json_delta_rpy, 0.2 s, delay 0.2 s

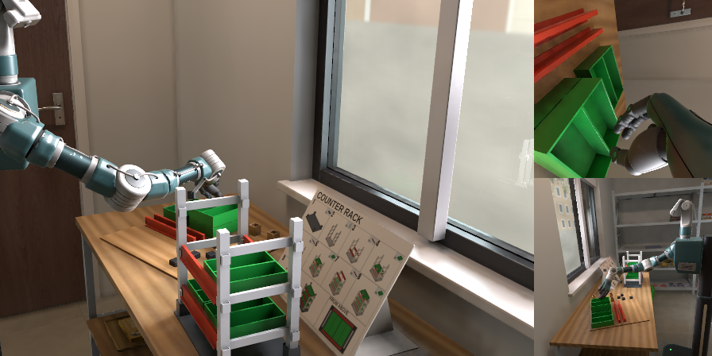R 631 215 126, 55 37 -75, -56 83 0, 17, tips 15 31 125, 24 63 125, 7 63 126, -10 40 66, -21 39 60. Base. Camera 393 -1628 776, 21 93 -30, 98 -21 2

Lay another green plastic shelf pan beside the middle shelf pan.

{"arm": {"position": {"x": 0.0, "y": -0.4, "z": 0.1}}}
